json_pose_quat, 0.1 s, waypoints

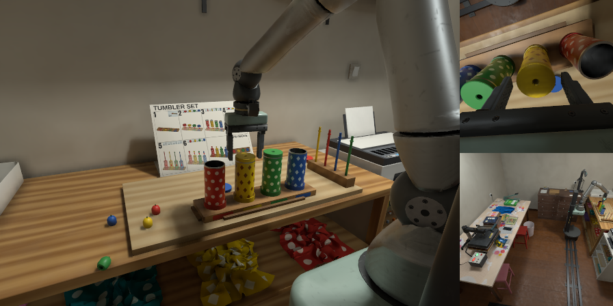R 458 115 177, 0 0 -100, 20 98 0, 75. Base. Camera -148 447 419, 86 -40 -33, -42 -91 1
{"arm": {"position": [0.458, 0.115, 0.177], "rotation": [0.001, -0.102, -0.995, 0.002], "gripper": 0.075}, "base": [0.000, 0.000, 0.000]}

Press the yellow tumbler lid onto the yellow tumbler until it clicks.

{"arm": {"rotation": [0.000, -0.106, -0.994, 0.001]}, "base": [0.000, 0.001, 0.000]}
